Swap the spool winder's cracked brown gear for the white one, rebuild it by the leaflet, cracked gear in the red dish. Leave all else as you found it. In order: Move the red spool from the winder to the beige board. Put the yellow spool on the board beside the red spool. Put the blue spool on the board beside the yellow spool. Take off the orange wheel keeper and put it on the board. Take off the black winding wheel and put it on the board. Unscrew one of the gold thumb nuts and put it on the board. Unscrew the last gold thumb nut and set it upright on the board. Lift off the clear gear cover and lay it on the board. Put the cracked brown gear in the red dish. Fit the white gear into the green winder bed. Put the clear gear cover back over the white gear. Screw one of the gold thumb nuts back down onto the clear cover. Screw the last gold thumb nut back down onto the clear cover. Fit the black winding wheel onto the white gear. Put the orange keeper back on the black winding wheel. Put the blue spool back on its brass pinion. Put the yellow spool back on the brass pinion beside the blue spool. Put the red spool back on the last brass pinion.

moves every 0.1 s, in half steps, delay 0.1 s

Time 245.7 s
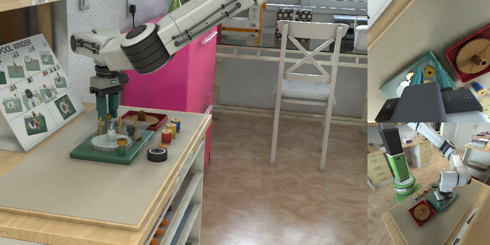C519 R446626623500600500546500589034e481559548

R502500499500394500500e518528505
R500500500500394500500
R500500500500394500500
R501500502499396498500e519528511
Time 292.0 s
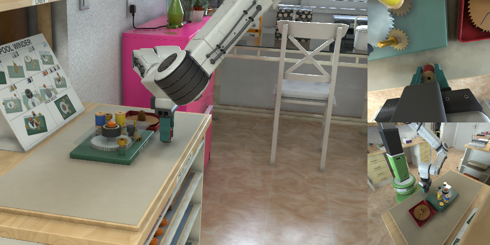C519 R491632607500600500521500598031e501568524

R483422496e473470496
R471422492e472468494
R452438486e477468491
R434460483e481468489
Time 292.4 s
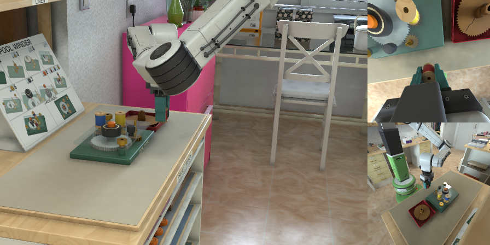C519 R483615604500600500521500598031e495561523

R425484480e486472490
R428498480
R447506484
R471508492
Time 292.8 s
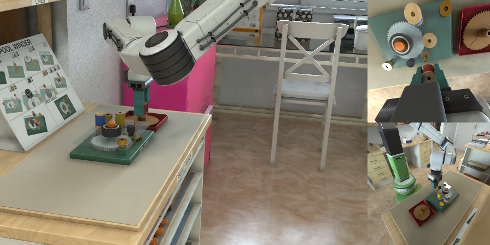C519 R471615601501600500521500598031e493557521

R488506496
R497504499
R500502500
hold
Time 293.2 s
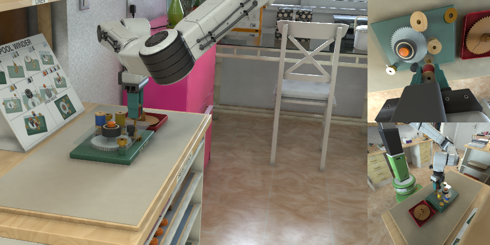C519 R469616601500600500521500598031e493557521

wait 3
R500506500
R498512501
R498512501
R500510500
